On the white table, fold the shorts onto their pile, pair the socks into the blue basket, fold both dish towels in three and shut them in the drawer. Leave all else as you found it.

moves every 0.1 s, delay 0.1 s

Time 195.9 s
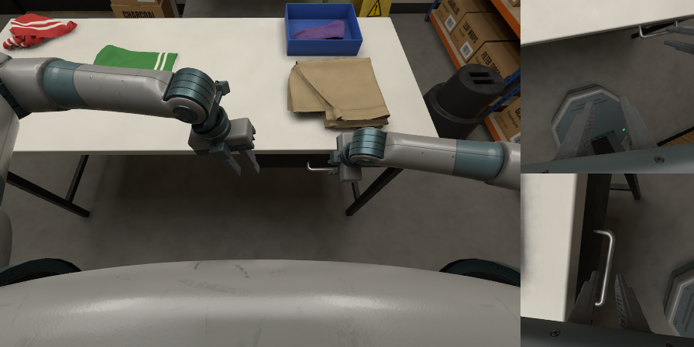C563 R558679346499595531501531405026e635596295 L490641323530595498595469493040e385575328 E500563

hold
R500506502
R500514504500501499497
R500520505
R499522506
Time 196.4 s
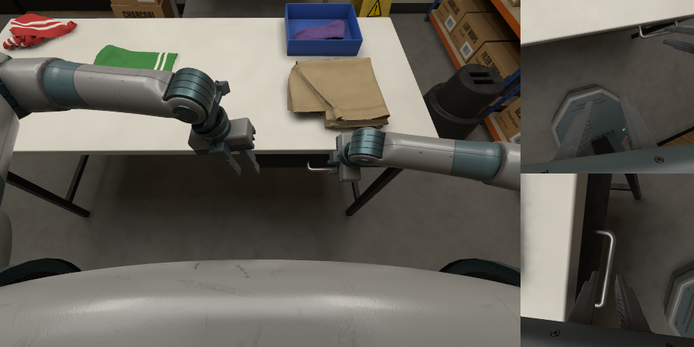C563 R558681347500595531500531405026e634597295 L490641323530595498595469493040e385575328 E500563

R499523506e492508503
R499522506
R500515504
R500508502
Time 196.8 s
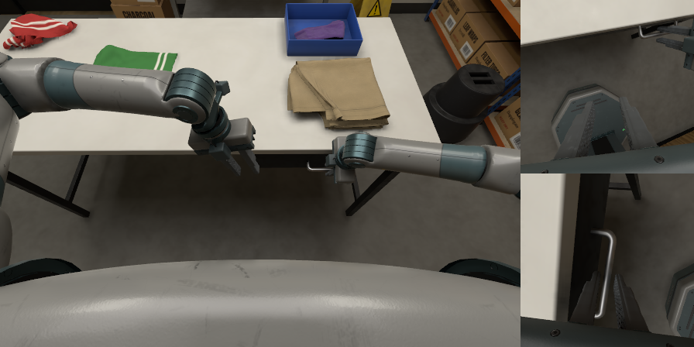C563 R557689349500595531500531405023e632600296 L490641323530595498595469493040e385575328 E500563

hold
hold
hold
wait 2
R499499499500500500495
